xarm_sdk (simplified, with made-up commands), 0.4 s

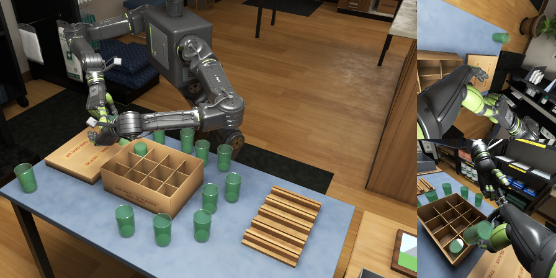R 394 193 234, -30 30 -90, 60 80 6, 28, tips 15 17 124, 16 75 125, 6 45 63, -10 42 56, -22 41 51. L 469 256 287, -1 -100 -1, -39 0 92, 76, tips 15 -1 124, 24 -92 126, 6 -92 125, -10 -40 66, -21 -39 59. Base. Camera 693 1301 981, -43 -68 -60, -86 52 3
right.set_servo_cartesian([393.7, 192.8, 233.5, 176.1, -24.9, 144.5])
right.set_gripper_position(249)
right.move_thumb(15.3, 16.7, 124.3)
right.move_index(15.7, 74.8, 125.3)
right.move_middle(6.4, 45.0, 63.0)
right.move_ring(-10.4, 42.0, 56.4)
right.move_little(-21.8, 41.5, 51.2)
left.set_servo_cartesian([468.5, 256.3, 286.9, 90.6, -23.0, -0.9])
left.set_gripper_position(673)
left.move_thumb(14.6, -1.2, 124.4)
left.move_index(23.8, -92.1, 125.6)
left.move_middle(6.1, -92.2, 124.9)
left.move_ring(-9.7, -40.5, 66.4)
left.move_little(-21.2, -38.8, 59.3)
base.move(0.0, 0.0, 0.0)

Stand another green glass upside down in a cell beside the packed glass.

right.set_servo_cartesian([375.8, 252.7, 219.2, 178.6, -3.0, 162.4])
right.set_gripper_position(116)
right.move_thumb(17.2, 43.0, 118.3)
right.move_index(18.6, 48.0, 118.1)
right.move_middle(6.4, 44.3, 63.0)
right.move_ring(-10.6, 42.2, 56.1)
right.move_little(-21.1, 40.6, 51.8)
left.set_servo_cartesian([468.6, 310.1, 295.3, 90.2, -19.8, -0.9])
left.set_gripper_position(671)
left.move_thumb(14.7, -1.4, 124.4)
left.move_index(23.8, -92.9, 125.3)
left.move_middle(6.0, -92.2, 125.0)
left.move_ring(-9.7, -40.8, 65.9)
left.move_little(-21.0, -38.7, 59.3)
base.move(-0.1, 0.0, 0.0)
